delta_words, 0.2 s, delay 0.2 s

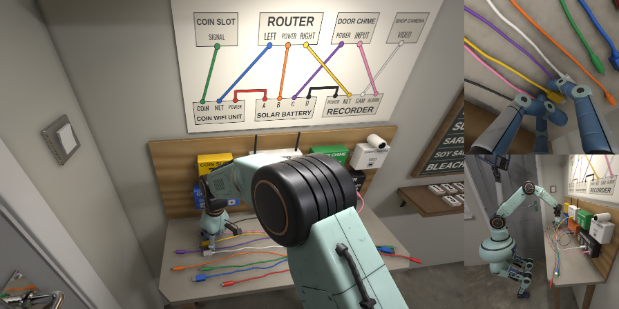R -62 654 437, -5 100 -3, -91 -6 -41, 28, tips 0 28 102, 16 9 146, -17 10 146. Base. Head -8 34. Camera 1428, 0 56 83, 100 0 0

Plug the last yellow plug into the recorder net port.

R right 1 up 1 near 1 tipaway 0 open 1t500500500i500500501m500500501 E500501
